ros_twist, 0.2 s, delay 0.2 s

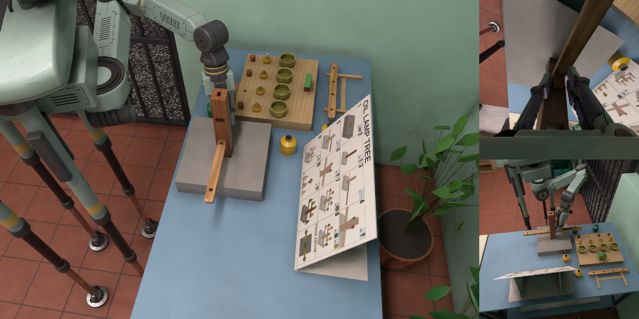R 520 7 166, 2 -31 -95, 100 5 1, 28. Base. Camera 454 -759 1033, 8 57 -82, 98 -18 -4

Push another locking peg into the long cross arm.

twist: {linear: {x: 0.011, y: 0.040, z: 0.074}, angular: {x: 0.00, y: 0.00, z: -0.17}}
gripper: {position: 0.028}
cmd_vel: {linear: {x: 0.000, y: 0.000}, angular: {z: 0.00}}
